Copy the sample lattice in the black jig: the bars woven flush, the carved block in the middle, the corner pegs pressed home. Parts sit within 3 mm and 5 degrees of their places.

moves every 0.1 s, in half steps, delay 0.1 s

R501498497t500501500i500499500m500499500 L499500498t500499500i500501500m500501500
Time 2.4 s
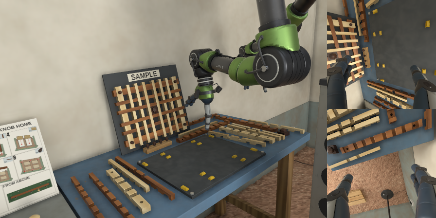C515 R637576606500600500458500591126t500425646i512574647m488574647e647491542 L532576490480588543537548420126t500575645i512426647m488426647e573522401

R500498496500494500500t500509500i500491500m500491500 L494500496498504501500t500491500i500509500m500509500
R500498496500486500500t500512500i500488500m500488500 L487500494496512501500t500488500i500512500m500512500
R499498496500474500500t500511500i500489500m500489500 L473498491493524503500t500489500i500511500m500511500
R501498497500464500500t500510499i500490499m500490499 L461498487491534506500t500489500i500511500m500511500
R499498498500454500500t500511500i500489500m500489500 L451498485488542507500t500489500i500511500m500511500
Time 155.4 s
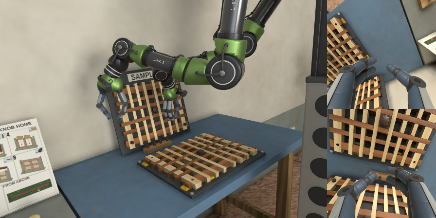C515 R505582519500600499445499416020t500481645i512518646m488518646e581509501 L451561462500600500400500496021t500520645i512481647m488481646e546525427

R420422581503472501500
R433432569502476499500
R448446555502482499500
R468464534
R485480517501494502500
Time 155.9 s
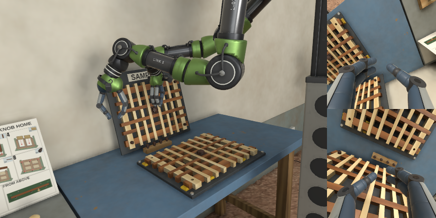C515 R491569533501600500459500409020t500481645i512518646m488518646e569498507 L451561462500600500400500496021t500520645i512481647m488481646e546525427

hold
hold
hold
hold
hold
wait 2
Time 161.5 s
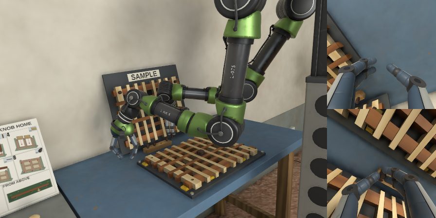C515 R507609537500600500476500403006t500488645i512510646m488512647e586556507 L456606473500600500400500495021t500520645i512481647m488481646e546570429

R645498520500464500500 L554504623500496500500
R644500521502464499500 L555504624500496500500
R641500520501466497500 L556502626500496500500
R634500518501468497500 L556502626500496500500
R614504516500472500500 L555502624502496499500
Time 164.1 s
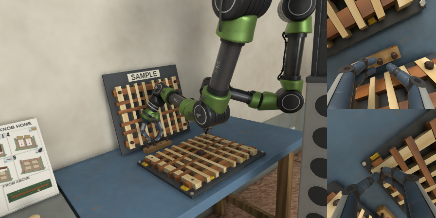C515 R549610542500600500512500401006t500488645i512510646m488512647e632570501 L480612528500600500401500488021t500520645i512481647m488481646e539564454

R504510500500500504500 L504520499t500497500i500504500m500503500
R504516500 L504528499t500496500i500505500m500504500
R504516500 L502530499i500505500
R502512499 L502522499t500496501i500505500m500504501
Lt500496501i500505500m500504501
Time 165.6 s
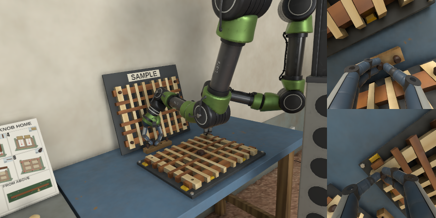C515 R549615543498600500512500401004t500489644i512509646m488512646e634570500 L481618527500600500401500488006t500512645i512490646m488488647e539564454

Rt500496500i500505500m500504500
Ri500504500
Ri500503500
Ri500501500
R501498497i500501500
R501490497t500499500
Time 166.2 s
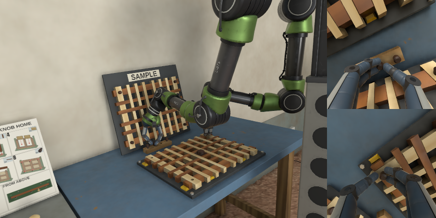C515 R549616543498600500512500401013t500485645i512514646m488516647e634571500 L480618528500600500401500488005t500512645i512490646m488488647e539564454

R501480497i500501500
R500472496501500497500
R500472494
R500478496
R501488497499500498500
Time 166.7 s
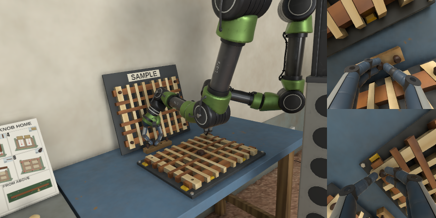C515 R549613542499600500512500401015t500484645i512515646m488516647e634570500 L481618527500600500401500488005t500512645i512490646m488488647e539564454

hold
Rt500503500i500497500m500496500
Rt500504500i500496500m500495500
Rm500495500
Rt500504500i500496500m500495500
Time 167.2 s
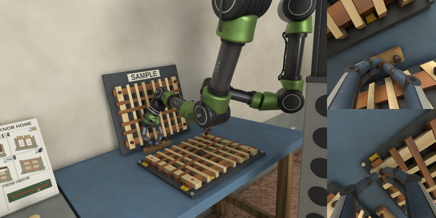C515 R549611542500600500512500401012t500485645i512514646m488515647e633570501 L480618527500600500401500488005t500512645i512490646m488488647e539564454

Rt500504500i500496500m500495500
Ri500496500m500495500
Rt500504501i500496501m500495500
Rt500504501i500496501m500496500
R501500497t500502500i500498500m500499500 Lm500506498
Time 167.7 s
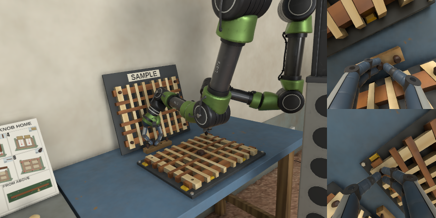C515 R549611542500600500512500401000t500490645i512509646m488507647e633570501 L480618527500600500401500488005t500512645i512490646m488488647e539564454

R501508497t500506497i500494498m500494498
R501518497t500513493i500489495m500489495
R501524497t500520488i500483491m500483491
R502530495t500518490i500486493m500484492
Rt500513494i500491496m500489495
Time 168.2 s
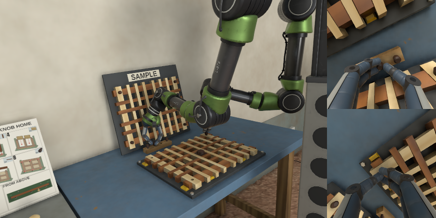C515 R549612542500600500512500401000t500495644i512503646m488503646e633570501 L481618527500600500401500488005t500512645i512490646m488488647e539564454

R506524493499500498500t500507498i500495498m500493498
Rt500503500i500498499m500496499
Rt500501500i500499500m500497499
R503516492t500502500
hold
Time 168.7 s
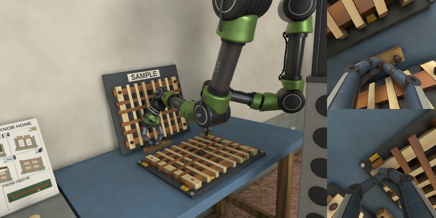C515 R549614542499600501512501401000t500496643i512501645m488501646e633570500 L481618528500600500401500488005t500512645i512490646m488488647e539564454

R504514494 L501496497
R504504494t500501500i500504501m500503500 L500478494
R504494494t500497501i500506502m500506501 L500458483500502500500
R504480494t500487501i500517502m500517501 L497448449500510500500
R502468495t500486502m500517502 L498450413500516500500
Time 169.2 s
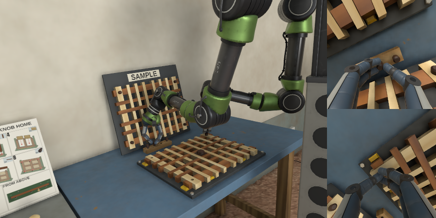C515 R549614542500600501512501401000t500495644i512501644m488501645e633571500 L481616527500600500401500488005t500512645i512490646m488488647e539564453

R502460495t500488501i500515501 L496466381500522500500
R501460497i500507500 L496480364500526500500
R501470497t500498500i500503500m500502500 L495492360500528500500
L496498364498526501500
L497504383498522501500
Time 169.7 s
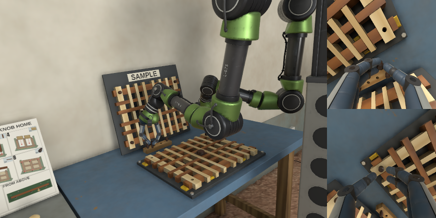C515 R549607541500600500512500401021t500480646i512519646m488518647e632571501 L479609506501600501400501502005t500512645i512490646m488488647e546569436

L498508408499518503500
L499506442
hold
L502502489500502500500
hold
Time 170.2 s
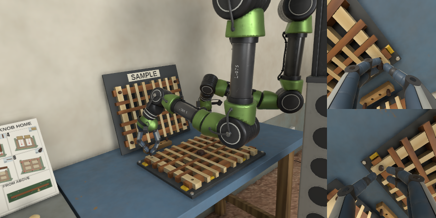C515 R549606541500600500512500401021t500480646i512519646m488518647e632570501 L478610489500600500401500513005t500512645i512490646m488488647e554570425

hold
hold
L501502497499500498500
L502506499500500496500
L502512499
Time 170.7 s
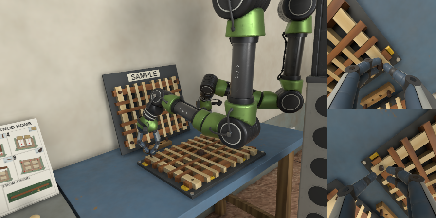C515 R549606541500600500512500401021t500480646i512519646m488518647e632570501 L478610489500600500401500514005t500512645i512490646m488488647e554570425

L502514499
L502514499
L502514499
hold
hold
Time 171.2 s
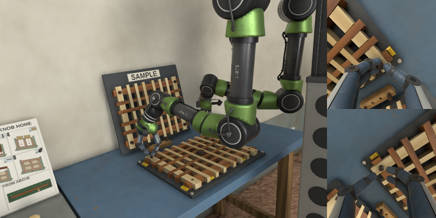C515 R549606541500600500512500401021t500480646i512519646m488518647e632570501 L478613489502600500401502514005t500512645i512490646m488488647e554570425

hold
L502512499t500494498i500504499m500508497
L502518499t500493497i500505498
L501518497t500498499i500502499m500503499
L503514497t500501500i500499500m500499500
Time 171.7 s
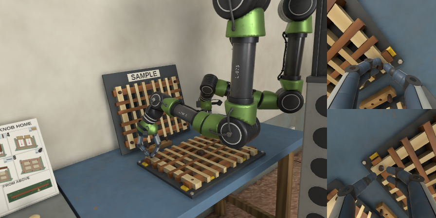C515 R549606541500600500512500401021t500480646i512519646m488518647e632570501 L478614489502600500401502514005t500512645i512491646m488488647e554570425

Lt500503500i500497500m500497500
Lt500504500i500495500m500496500
L502502499
Lm500497500
Lm500499500
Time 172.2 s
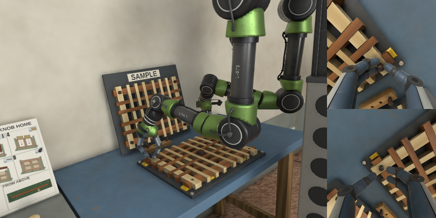C515 R549606541500600500512500401021t500480646i512519646m488518647e632570501 L479616488502600500401502514012t500515645i512487646m488484647e554571424

L500498500t500502500
L500490500
L502480499t500502500
L504472499501500502500t500500501i500499501
L506470500500500504500
L506476500i500499501m500501500
Li500499500
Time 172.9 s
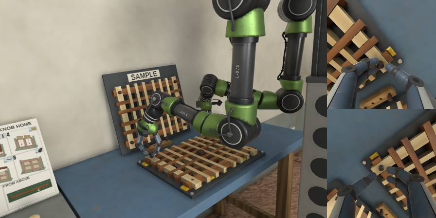C515 R549606541500600500512500401021t500480646i512519646m488518647e632570501 L479613489502600500401502514015t500517645i512486646m488483647e554570424

hold
L502498499t500495500i500505500m500504500
Lt500494500m500505500
Lt500494500i500505500m500505500
Lt500494500i500506500m500505500
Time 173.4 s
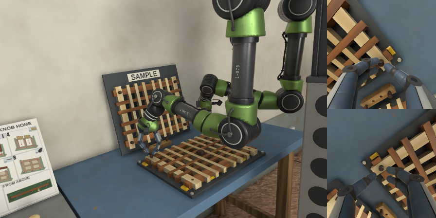C515 R549607541500600500512500401021t500480646i512519646m488518647e632570501 L479611489500600500401500514009t500513646i512487647m488487647e555570424

Lt500494500i500506500m500505500
Li500506500m500505500
L502500499t500499500i500502500m500503500
L502508499t500493497i500505498m500505498
L504518499t500487493i500510495m500510495
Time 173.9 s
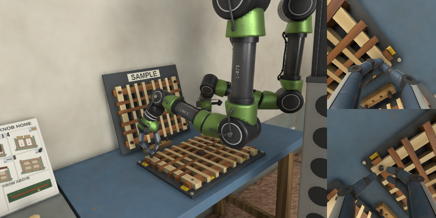C515 R549606541500600500512500401021t500480646i512519646m488518647e632570501 L479611489500600500401500514000t500506646i512494647m488493647e555570424

L504524499t500479488i500517491m500516492
L507530497t500483491i500513493m500513494
L507528497t500489494i500509496m500508496
Lt500494498i500505498m500504499
Lt500498500i500502500m500501500
